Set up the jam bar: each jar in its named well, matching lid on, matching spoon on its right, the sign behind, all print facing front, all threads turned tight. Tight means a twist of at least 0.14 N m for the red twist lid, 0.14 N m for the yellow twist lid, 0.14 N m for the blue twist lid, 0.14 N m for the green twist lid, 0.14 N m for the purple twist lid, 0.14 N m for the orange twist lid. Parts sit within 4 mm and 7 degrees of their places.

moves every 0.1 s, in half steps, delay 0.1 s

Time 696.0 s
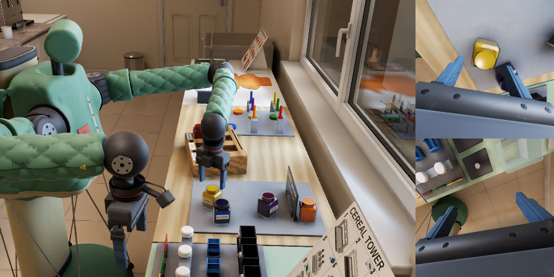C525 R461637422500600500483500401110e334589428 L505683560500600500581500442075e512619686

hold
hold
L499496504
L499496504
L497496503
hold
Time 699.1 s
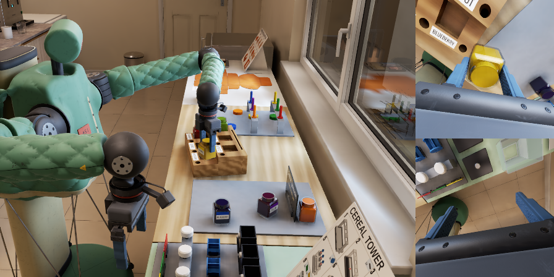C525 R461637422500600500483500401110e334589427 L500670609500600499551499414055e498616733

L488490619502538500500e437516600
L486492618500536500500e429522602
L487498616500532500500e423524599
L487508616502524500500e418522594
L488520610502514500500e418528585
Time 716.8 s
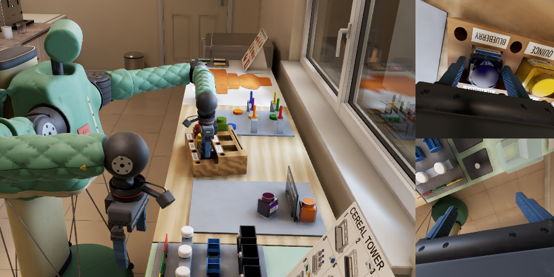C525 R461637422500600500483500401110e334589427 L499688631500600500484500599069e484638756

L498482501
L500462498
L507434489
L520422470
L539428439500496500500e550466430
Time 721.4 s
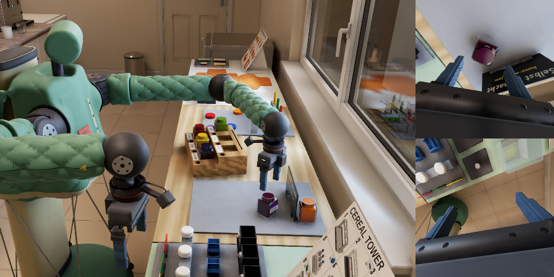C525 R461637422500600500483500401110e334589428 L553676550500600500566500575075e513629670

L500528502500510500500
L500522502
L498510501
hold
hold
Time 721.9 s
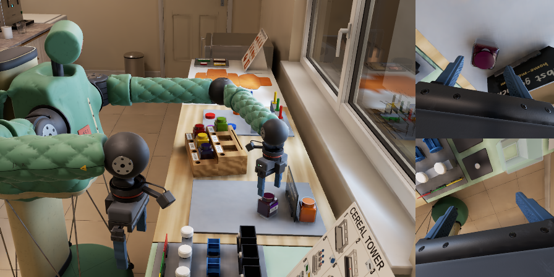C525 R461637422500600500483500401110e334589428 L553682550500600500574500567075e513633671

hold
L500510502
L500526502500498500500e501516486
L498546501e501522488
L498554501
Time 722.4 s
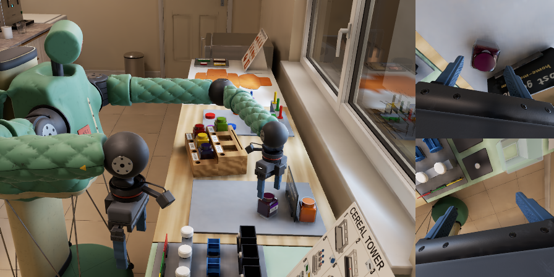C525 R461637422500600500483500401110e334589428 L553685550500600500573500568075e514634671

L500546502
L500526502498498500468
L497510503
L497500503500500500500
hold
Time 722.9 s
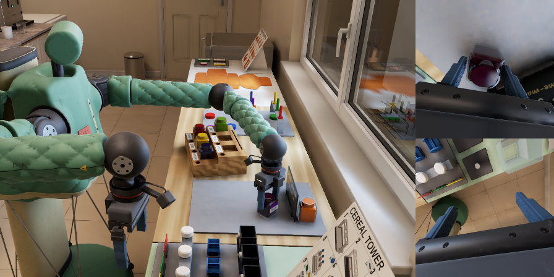C525 R461637423500600500483500401110e334590428 L553696550500600500573500569055e513639671

L498494501
L498482501
L497464505
L493438521
L488420542500494500500e499466529
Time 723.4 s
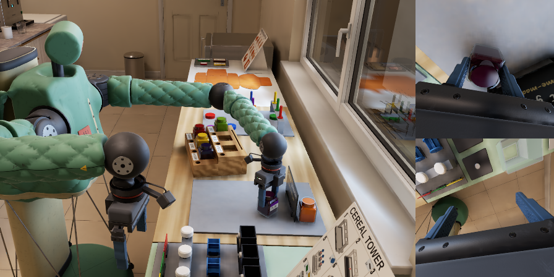C525 R461637422500600500483500401110e334590428 L553693550500600500573500568055e514638671

L480420567500478500500e497464557
L474438584500460500500e496476571
L473460586500442500500e494494568
L478468577500428500500e492492562
L478484567500420500500e491496553
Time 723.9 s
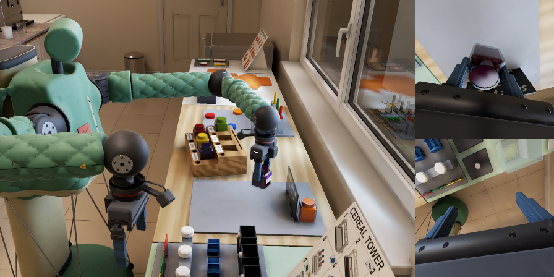C525 R461636423500600500483500401110e334588427 L548676568500600500551500586055e512630690

L481480561500414500500e490492551
L479484561500414502500e491496547
Re515502495 L481488561500416502500e489502545
L481486561500414500500e487496546
L482494559502416500500e488506542
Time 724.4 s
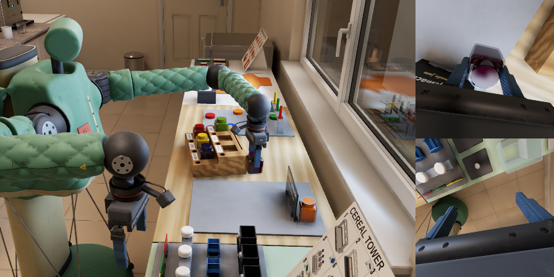C525 R461637422500600500483500401110e334588427 L543672585500600499474501597055e509627707

L482486559500416500500e485496546
L482488559500416500500e486498544
L481490561500414500500e483500547
L482488559500414500500e481492547
L479492561500414502500e478498548
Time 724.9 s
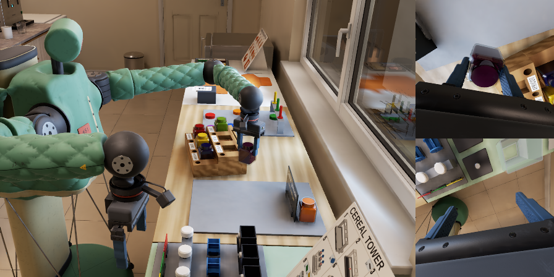C525 R461637422500600500483500401110e334589427 L538671601501600500413501549055e504626722

L482488559500416502500e479496546
L482490559500414500500
L480490559500416500500
L480492559500416500500
L482488559500416500500e473492545
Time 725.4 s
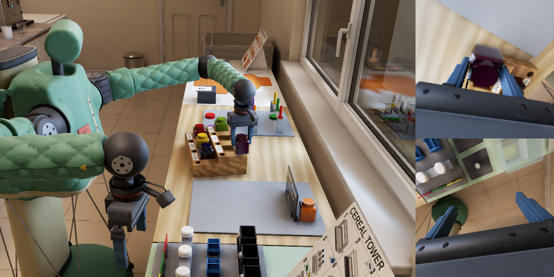C525 R461637423500600500483500401110e334590427 L533670617500600500405500469055e496625738

L482490559500416500500e474494541
L481490561500414500500e471498545
L481490561500414500500e469496546
L481490563500418502500e467498546
L480488569500422500500e462498549
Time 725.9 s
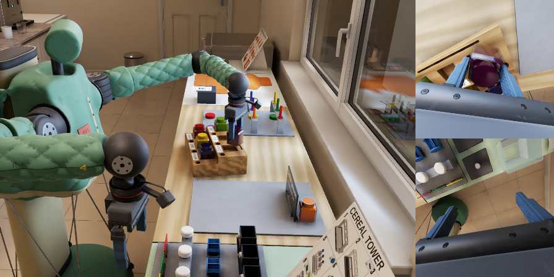C525 R461637423500600500483500401110e334590427 L528668633500600500457500410055e487623752

L475488578500426500500e454500555
L472490584500446500500e446506561
L473496588500464500500e443510560
L477514571500480500500e451514550
L486528544e474514525
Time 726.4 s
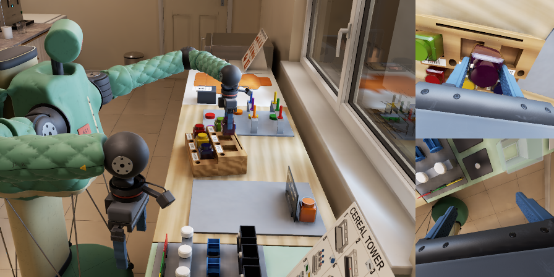C525 R461637423500600500483500401110e334590427 L522667655500600500514500401055e471624770

L493532521e489512512
L498524508e500512502
L500510502
hold
hold
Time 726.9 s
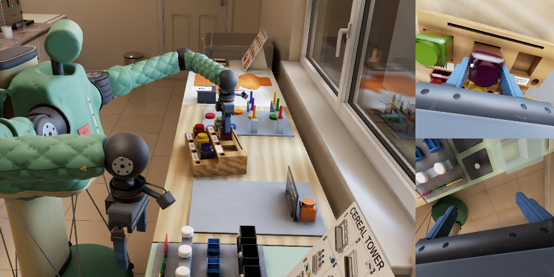C525 R461637422500600500483500401110e334590427 L520674660500600501516501401055e467627774

hold
hold
hold
L500496500
hold
hold
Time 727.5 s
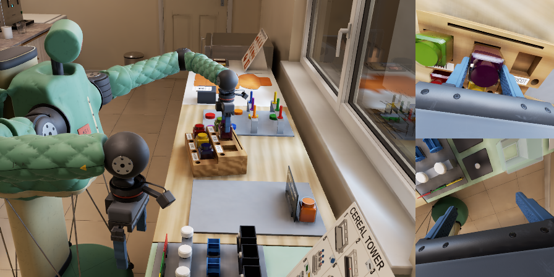C525 R461637423500600500483500401110e334590427 L520674660500600500516500401055e467627774

L498496501
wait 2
L498498501
L497500503
L497502503
L499504504
L500508502
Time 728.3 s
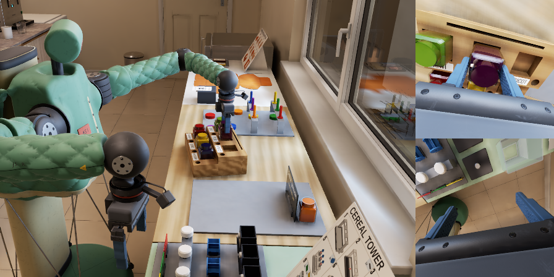C525 R461637423500600500483500401110e334590427 L520675660500600500516500401055e467627774

L498508501
L498508501
L498508501
L497506503
L499506504
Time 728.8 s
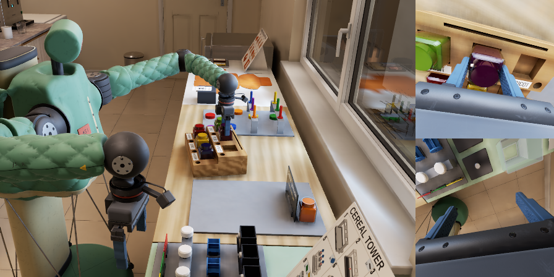C525 R461637422500600500483500401110e334590427 L520678660500600500516500401055e467629774

L500508502
L498508501
L498504501
hold
hold
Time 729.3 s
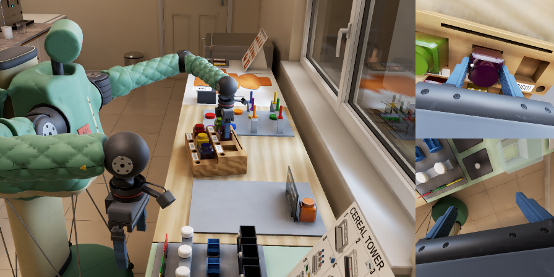C525 R461637423500600500483500401110e334590427 L520681660500600500516500401055e467630774

L498500501500500500514
hold
hold
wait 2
L500498502
L500492502
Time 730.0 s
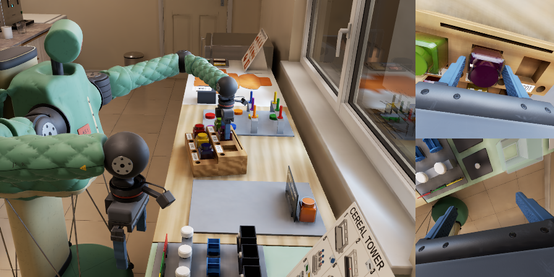C525 R461637422500600500483500401110e334590427 L520681660500600500516500401069e467630774

L500478502
L500458498
L508434485e522472478
L521422462e540462460
L539430429
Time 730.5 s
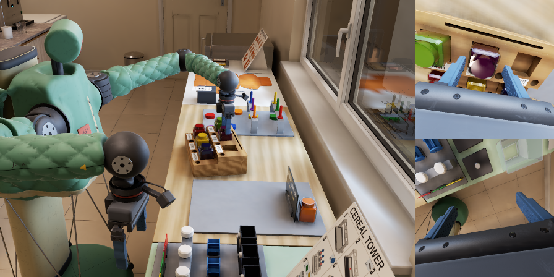C525 R461637423500600500483500401110e334590427 L521673659500600500516500401069e468626773

L551452405500502500506
L558470392500504500500
L561484391500506500500
L559494391498506500500e576492386
L559500389498506500500e571492381
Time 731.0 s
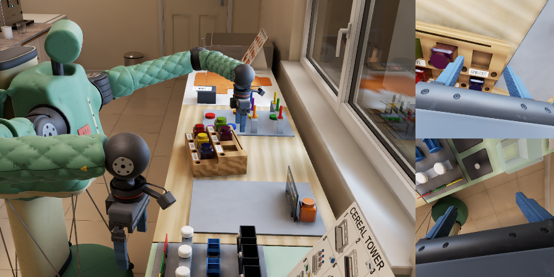C525 R461637422500600500483500401110e334590427 L535661633499600501513501401075e488620749

L561504389499506498500e563494383
L562508387499506498500
L561510391500506498500
L561512391500506498500
L561512391499506498500e539508369
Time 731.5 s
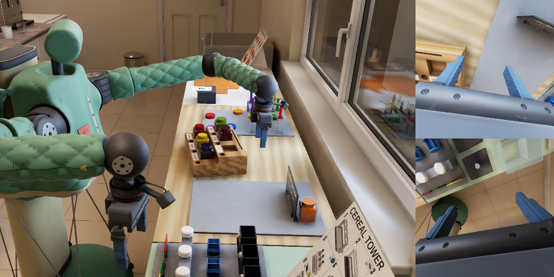C525 R461637422500600500483500401110e334589427 L552663601499600501508501400075e505618718

L561512389499506498500e531506368
L560510393499506498500e526512362
L561512391499506498500e520514357
L561514391499506498500e513514349
L560518393e503514347
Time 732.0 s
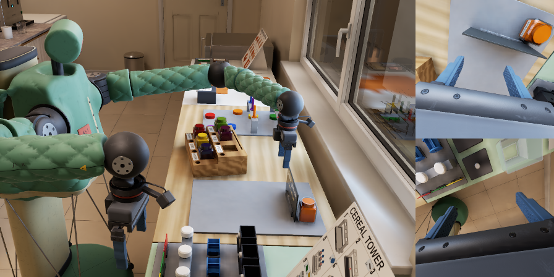C525 R461637422500600500483500401110e334589427 L569667570499600501502501400075e512620683

L557526398499502498500
L550536411499502498500
L538548437
L523552464
L511540488
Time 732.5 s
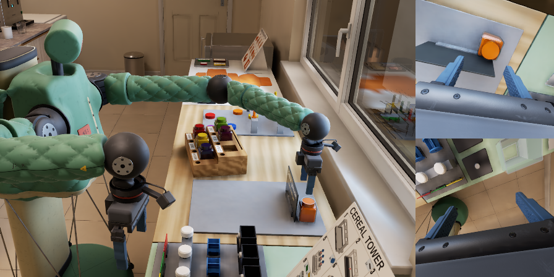C525 R461637422500600500483500401110e334589427 L584676544499600500500500400075e511625649

L503524503
L499508506
L497500503
hold
hold
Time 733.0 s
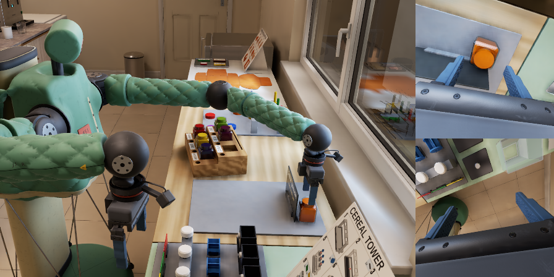C525 R461637423500600500483500401110e333589427 L585682542500600500500500400075e511629646

hold
hold
L497496505
hold
hold
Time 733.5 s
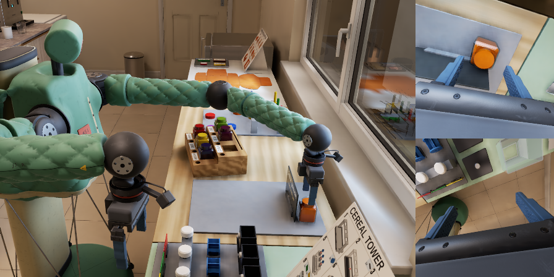C525 R461637422500600500483500401110e334589427 L585683542500600500500500400075e511629646

hold
L499494504500504500500
L501494504500506500500
L503494505500506500500
L501496504500506500500
hold
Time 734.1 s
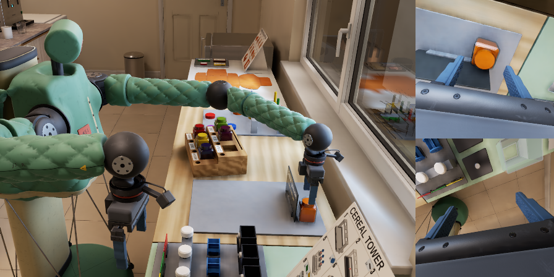C525 R461637422500600500483500401110e334589427 L586682543500600500496500400075e511628646

L498496501
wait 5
L498496501
hold
hold
hold
L497510503500502500500e495510476
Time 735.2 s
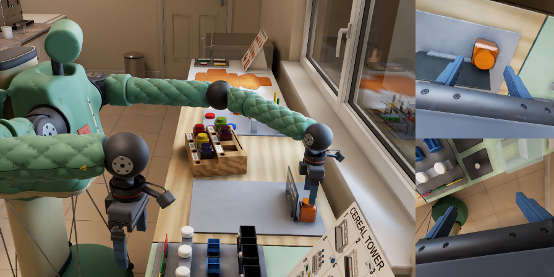C525 R461637422500600500483500401110e334589427 L586682543500600500495500400075e511628646

L495526503500504500500e494514480
L495544503500504500500
L499556504
L500546502
L498528501498500500468
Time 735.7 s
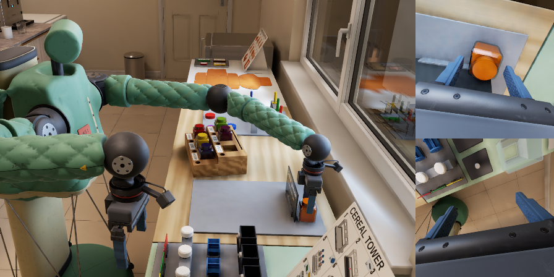C525 R461637422500600500483500401110e334589427 L586693543499600501492500400075e511632646

L495510503
L497502503
hold
L500494502
L500482502
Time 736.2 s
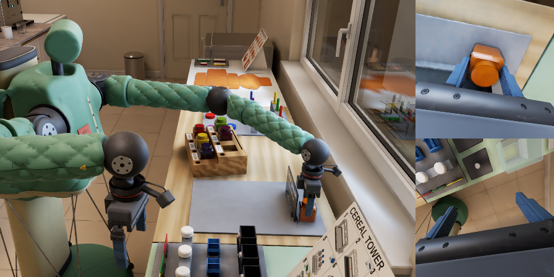C525 R461637423500600500483500401110e334589427 L585695543500600500492500400055e511635646

L500460502
L497426503
L495396505e493452478
L492378508e492440482
L487380520
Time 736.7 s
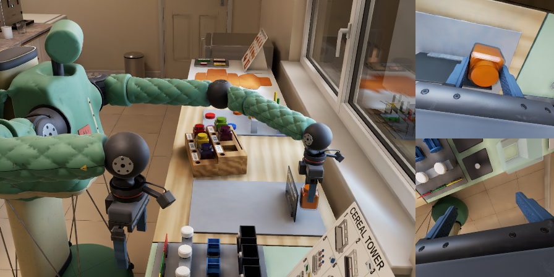C525 R461637423500600500483500401110e333589427 L585679543500600500492500400055e511628647

L468402548500494500500
L449428578500484500500
L440452595500468500500e508484605
L438472596500452502500e502486603
L438488590500442502500
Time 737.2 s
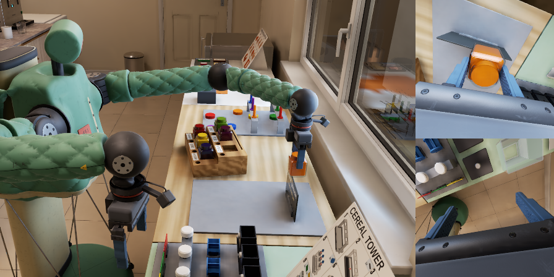C525 R461637423500600500483500401110e334589427 L574659560501600500510500400055e512616668

L440492587500436502500
L441498585500434502500
L442502587500434500500e488502586
L442506587502436500500e485502581
L440506589500434502500e480500586
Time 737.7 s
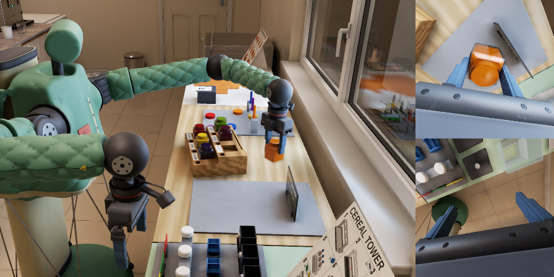C525 R461637422500600500483500401110e334589427 L559659583501600500564499423055e510614697

L440508587500434502500
L442508589500432502500
L443508585500434502500
L443508585500436500500
L442508589500438500500e463500580
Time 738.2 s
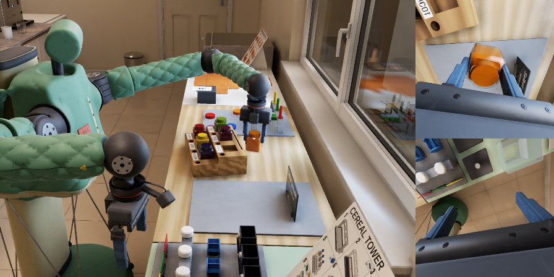C525 R461637423500600500483500401110e334590427 L543661607500600500597500475055e502614724

L442508587500444502500
L456506566500462502500
L472506539502484500500
L481504526502492500500e490498516
L484502525500494500500e482458514
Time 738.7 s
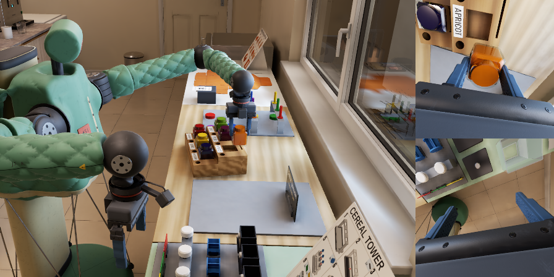C525 R461637423500600500483500401110e334590427 L532664623500600500600500510055e492615742

L481500526500494500500e472414514
L479498530500494500500e465394508
L480498530500494500500e467406502
L480508532500496500500e472434506
L479526536e478468513
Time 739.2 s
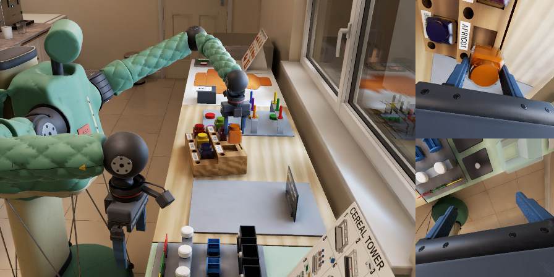C525 R460637422500600500483500401110e334590427 L527665630500600500599500516055e483594747

L480536534e487490513
L489532520e498496500
L495518505e507496489
L498504500e506496491
hold
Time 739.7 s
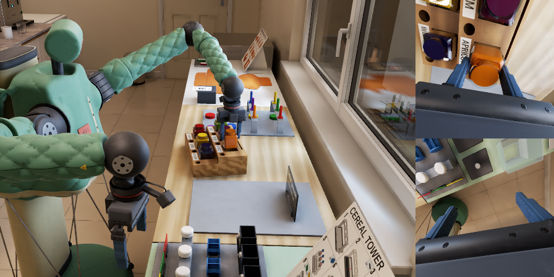C525 R461637423500600500483500401110e334590427 L524674636500600500599500516055e479589750

hold
hold
L498498501500498500500e507496489
L498500500e504480484
L500502500e505478481
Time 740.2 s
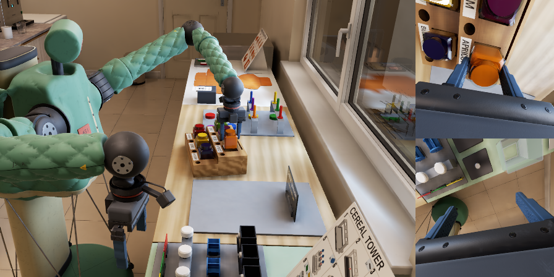C525 R461637423500600500483500401110e334590427 L524674636500600500599500517055e479589750

L500504502e506486485
L498506501e507494487
L497508503e507498489
L499506504e507498489
L500506502e509498488
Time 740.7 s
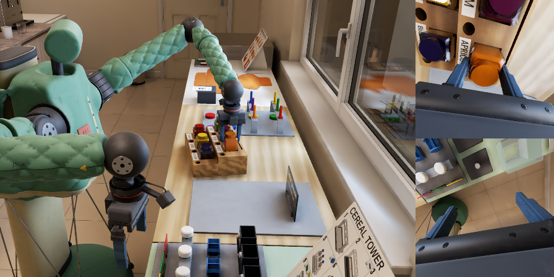C525 R461637423500600500483500401110e334590427 L524677635500600500599500517055e478585748

L498506501e510498486
L498508501e509498488
L500506502e509500488
L500506502e507494489
L498506501e507496487
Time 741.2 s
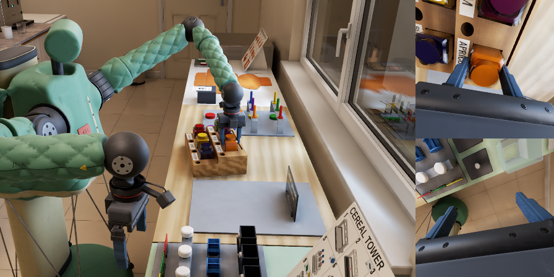C525 R461637422500600500483500401110e334589427 L524680635500600500599500517055e479584746

L498502501e509502490
Le508502492
hold
hold
L500496502500500500500
hold
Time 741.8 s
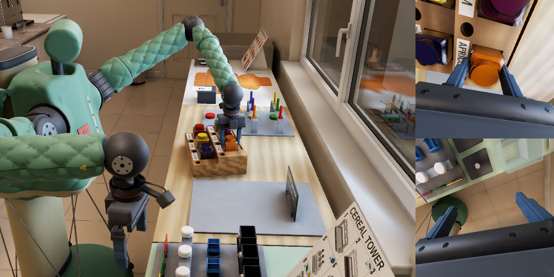C525 R461637423500600500483500401110e334589427 L524680635500600500599500517055e479583746

hold
hold
L498496501500500500514
L498498501
hold
hold
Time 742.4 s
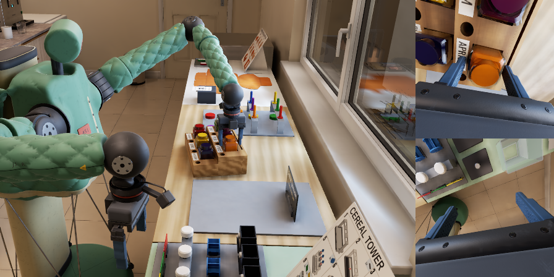C525 R461637422500600500483500401110e334589427 L524680635500600500599500517069e479583746

hold
L499490504
L499478504
L494458515
L490436535
L486434569e450490556
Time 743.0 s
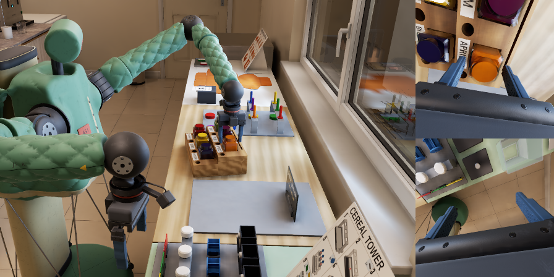C525 R461637422500600500483500401110e334589427 L524676636500600500599500517069e477582748

L480446600500500500506e434506579
L474466617500500500500e427528590
L475482624e423540591
L474494625e419552592
L475502624500502500500e418562585
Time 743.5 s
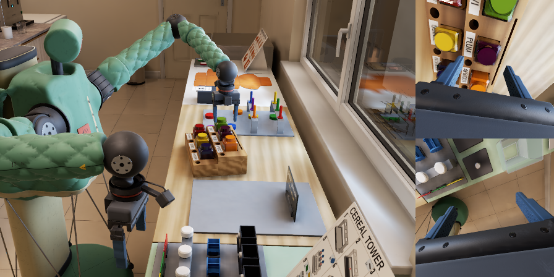C525 R461637423500600500483500401110e334590427 L518664662500600500599500517075e457586771

L475506624e418570577
L475510624502502500500e417576571
L475516622
L476522618502502500500e426604554
L478530612e427612547
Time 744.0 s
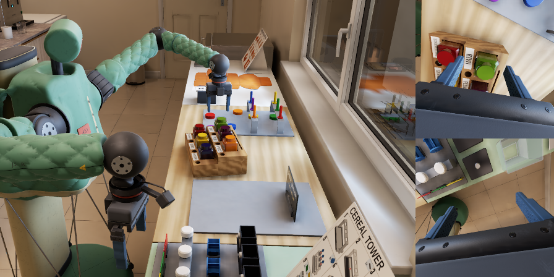C525 R461637423500600500483500401110e334590427 L512667695500600499599500515075e432608793

L478540612
L478552602
L483570580
L488582559
L493582531
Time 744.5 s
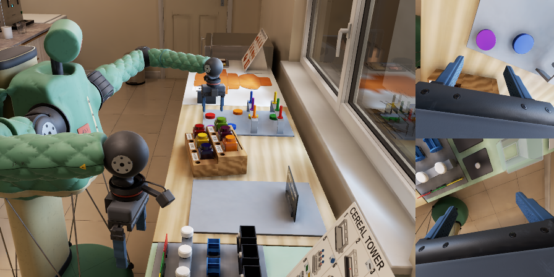C525 R461637423500600500483500401110e334590427 L506680723500600500599500514075e410634804

L496566509
L498542501
L498522500
L498508500
hold
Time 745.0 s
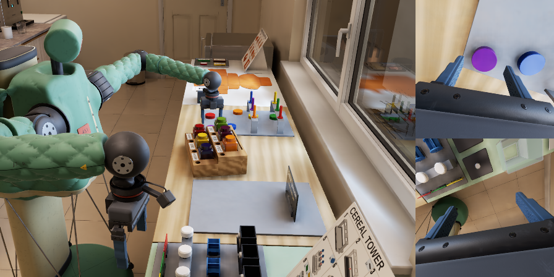C525 R461637423500600500483500401110e335590427 L506696727500600500599500515075e406638805

hold
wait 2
L500498500
hold
L500498500
hold
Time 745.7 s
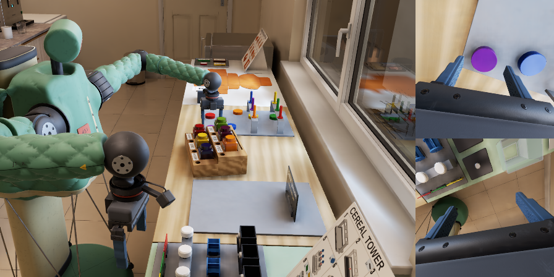C525 R461637423500600500483500401110e335590427 L506696727500600500599500515075e407638805

hold
L496506499
L496516499
L496526499
L498532500
L498526501
